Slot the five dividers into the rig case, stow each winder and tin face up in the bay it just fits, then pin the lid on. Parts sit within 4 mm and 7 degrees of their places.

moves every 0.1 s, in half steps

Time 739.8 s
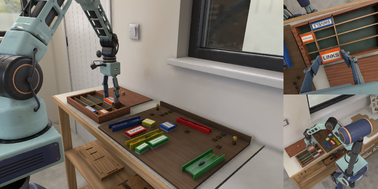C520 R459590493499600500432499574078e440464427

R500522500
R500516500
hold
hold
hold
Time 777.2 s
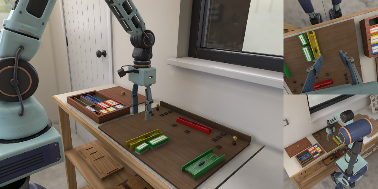C520 R500582431499600501435499576064e450449394

R570500423498502500496
R570500425498502500500
R571500427
R570500425
R572500423498502498500
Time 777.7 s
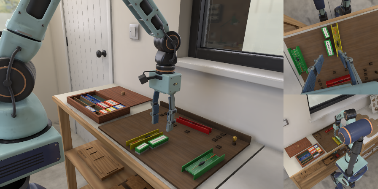C520 R519582410499600500435499576060e458451387

R572500425498504498500
R569500427e538518469
R570500425500502500500e540520467
R567500427
R563502432
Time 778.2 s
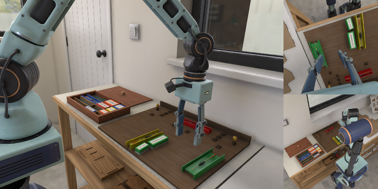C520 R538582390499600500437499578060e469456380

R554504444
R543506453
R533510466
R520514479
R511512491
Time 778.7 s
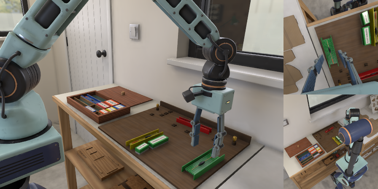C520 R547585380499600500437499578060e476462375

hold
hold
hold
R500510500
R502522502
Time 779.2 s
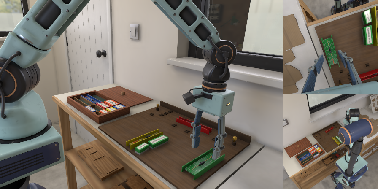C520 R547586380500600500437500578060e477462375

R502532502
R502534502
R500530500
R500522500
hold
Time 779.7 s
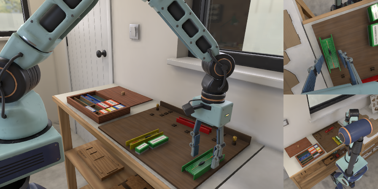C520 R547594380500600500437500578060e481466376

R500502500
R500500500500500500476
hold
hold
hold
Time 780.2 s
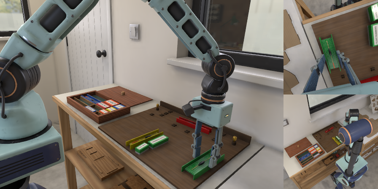C520 R547594380500600500437500578046e481466376

hold
hold
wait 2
R500486500
R500472500
R498456504
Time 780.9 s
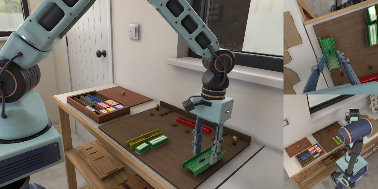C520 R547590380500600500437500578046e480465376

R493448510
R478444528500502500500
R460452547500506500500
R445468566498510500500
R436484578500514500500
